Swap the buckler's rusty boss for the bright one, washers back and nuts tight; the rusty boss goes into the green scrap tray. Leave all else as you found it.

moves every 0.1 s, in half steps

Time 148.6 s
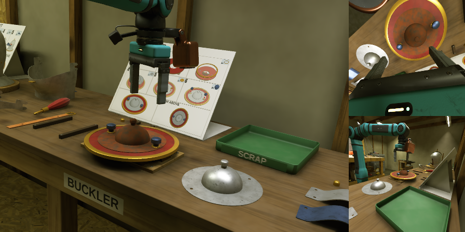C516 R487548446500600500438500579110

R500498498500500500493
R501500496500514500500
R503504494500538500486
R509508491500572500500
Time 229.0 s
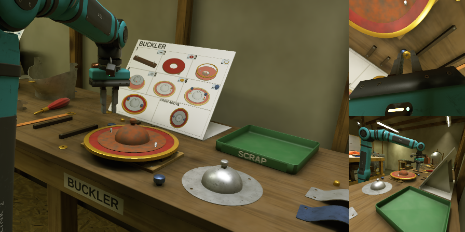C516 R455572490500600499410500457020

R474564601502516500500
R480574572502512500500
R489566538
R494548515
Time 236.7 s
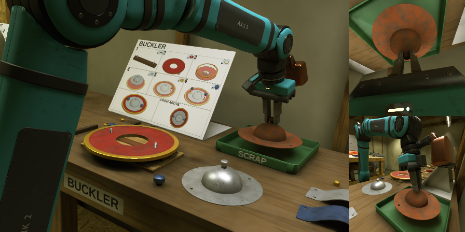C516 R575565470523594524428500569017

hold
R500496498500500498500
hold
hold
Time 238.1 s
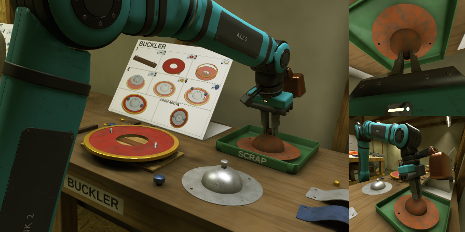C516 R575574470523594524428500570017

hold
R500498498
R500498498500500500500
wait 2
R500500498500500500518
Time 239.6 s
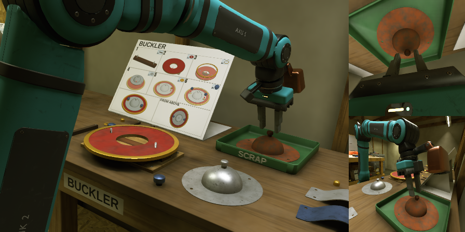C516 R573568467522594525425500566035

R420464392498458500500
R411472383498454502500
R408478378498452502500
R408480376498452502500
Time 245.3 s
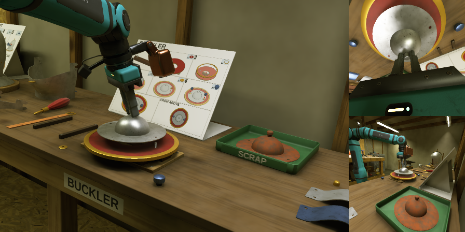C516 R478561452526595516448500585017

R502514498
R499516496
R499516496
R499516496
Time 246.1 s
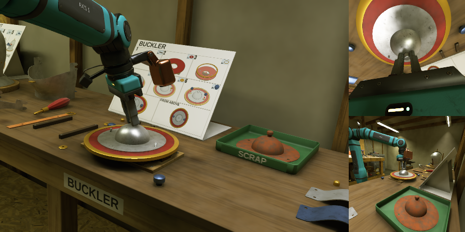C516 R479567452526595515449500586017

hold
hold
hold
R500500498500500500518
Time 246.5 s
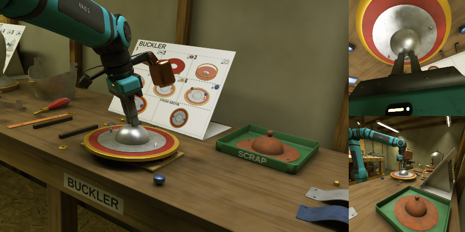C516 R479567452526595515449500586017

hold
hold
hold
R498494498
R498478498
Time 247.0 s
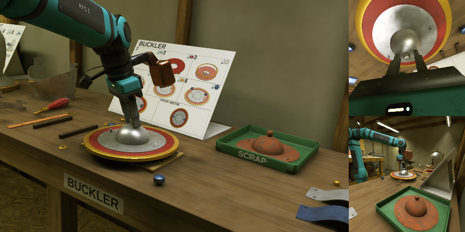C516 R479567452526595515449500586035

R496460499500498500500
R479450497498484502500
R457450496495466507500
R421470497491436511500
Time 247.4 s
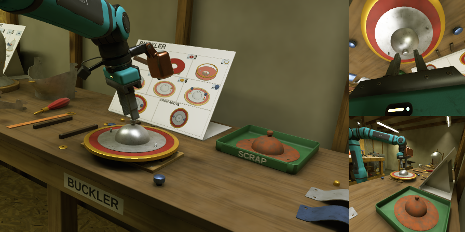C516 R476561452524596516443500582035

R391490497486410514500
R370514494482394515500
R364528493478386513500
R363540491475386512500
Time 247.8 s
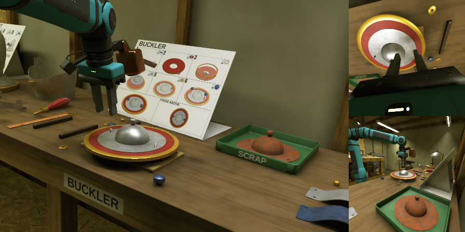C516 R458562452509598515410501544035

R367548490475388508500
R377556489477396505500
R391562489478408503500
R422562491484434502500
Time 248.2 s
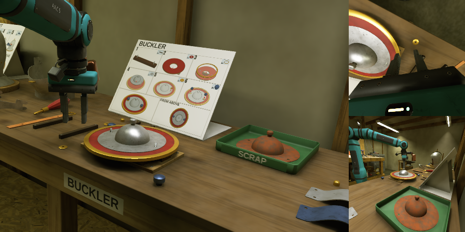C516 R439570450500600504401501487035

R453556495490460501500
R479536495
R492520497
hold
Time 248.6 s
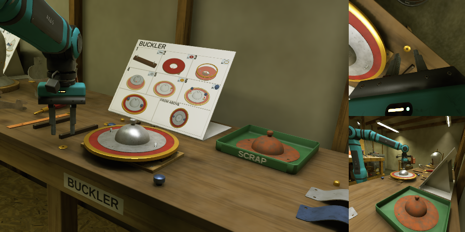C516 R433577450500600500405500470035

hold
hold
hold
R499512496
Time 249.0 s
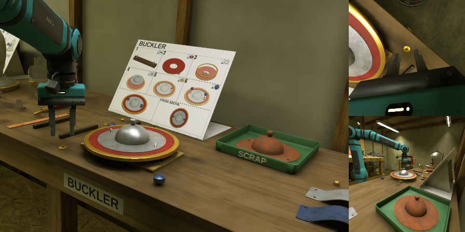C516 R433577450499600500405499470035

R499528496500498500500
R500540498
R500542498
R500536498
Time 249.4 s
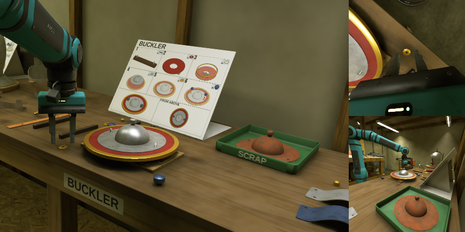C516 R433584450499600499405499469035

R501528496
R500516498
hold
hold
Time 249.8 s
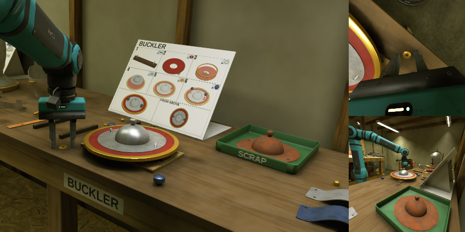C516 R433586450499600500405499469035

R500498498500500500465
hold
hold
hold
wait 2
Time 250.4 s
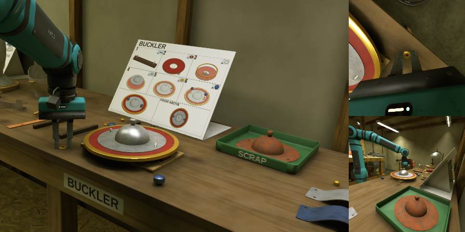C516 R433586450500600500405499469020

R501476496
R509452495502502500500
R529422494502510500500
R555406490502520500500
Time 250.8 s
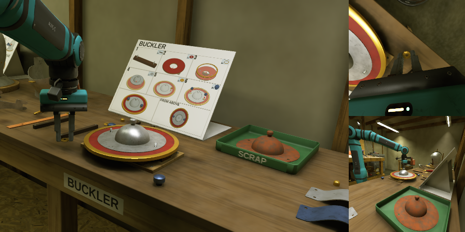C516 R435579450499600500404500471020

R585406486500532500500
R607416483498540498500
R622430479498544498500
R632442477500548498500
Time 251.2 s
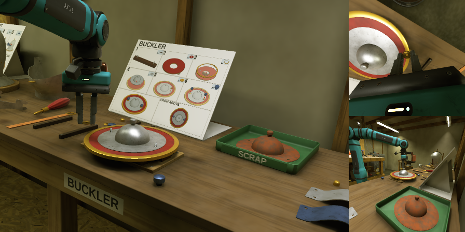C516 R449568448499600500401499489020

R638456477500550498500
R640466476500550498500
R642478476500552498500
R642486478500552498500
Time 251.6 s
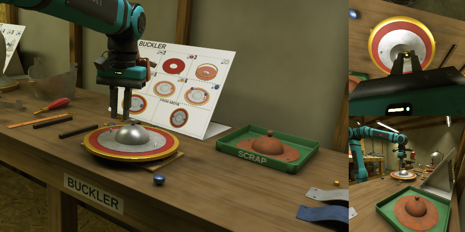C516 R473561444499600500402499520020

R638498477500550498500
R626508478497544496500
R595524483497534496500
R559532490
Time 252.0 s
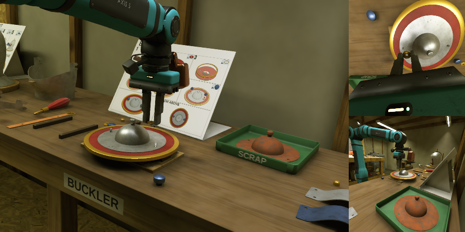C516 R491562441499600500409499540020

R527528494500510498500
hold
hold
hold
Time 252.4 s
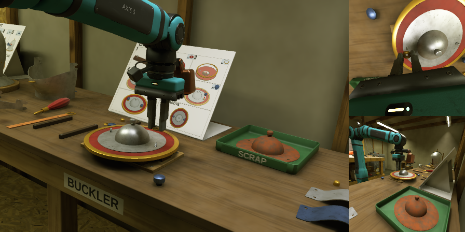C516 R494566441500600500410500544020

R500500498
hold
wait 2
R500514500
R500532500
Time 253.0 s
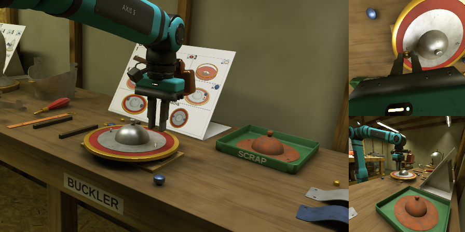C516 R494566441500600500410500544020

R500544500
R500546500
R498538498
R498530498
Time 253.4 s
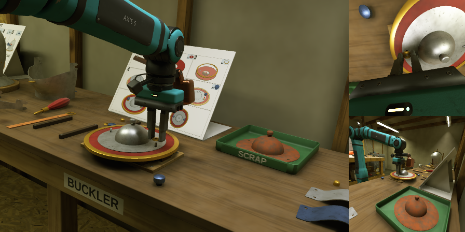C516 R494574441500600500410500544020

R498522498
R500518498
R500512498
R500506498
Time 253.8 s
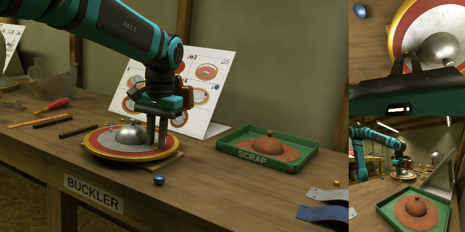C516 R494577441500600500410500544020

hold
hold
R500498498500500500515
hold
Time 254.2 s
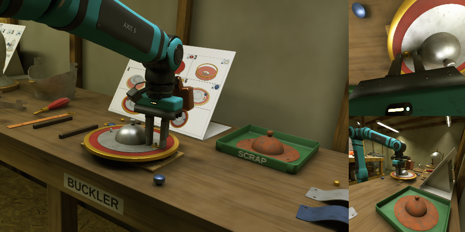C516 R494578441500600500410500544035

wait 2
R500494498
R498474500
R497450506500498500500
R491426534500490500500
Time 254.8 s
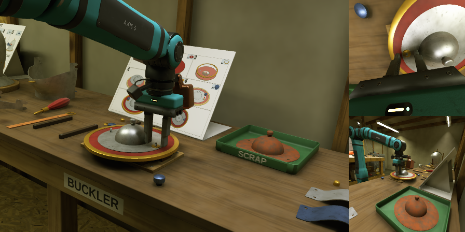C516 R494575442500600500410500544035

R481416563500480500500
R469424597500470500500
R456442619500462500500
R446464631500458500500
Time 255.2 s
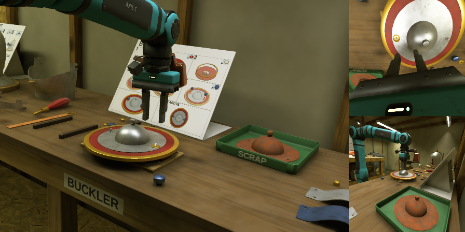C516 R491563454500600499405500532035

R436480634502454500500
R428494631502454502500
R419502628502452502500
R412512623500454502500
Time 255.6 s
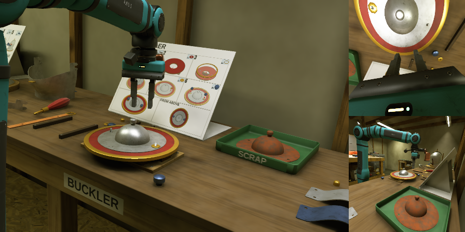C516 R480561475500600500400500507035

R406520618500454500500
R400528609500454500500
R395536602502454502500
R394546592502458502500
